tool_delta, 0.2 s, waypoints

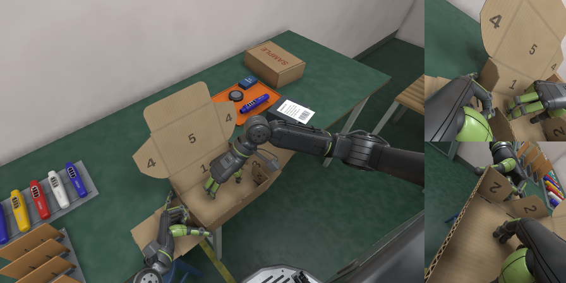R 20 678 377, -1 100 1, -87 0 -49, 80, tips 15 -1 125, 24 96 125, 6 93 124, -10 41 64, -21 39 58. L -69 650 285, 79 27 55, 59 -12 -80, 96, tips 13 30 114, 20 -35 72, 4 -152 105, -10 -40 66, -22 -39 60. Base. Camera 1445, -2 77 64, 100 3 0

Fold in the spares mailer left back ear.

R502497509501501500503t500499500i500499500m501504501r500500499l501500499 L500500503497500501500t502500502i500500499m500500500r500500500l500500500 B500500500
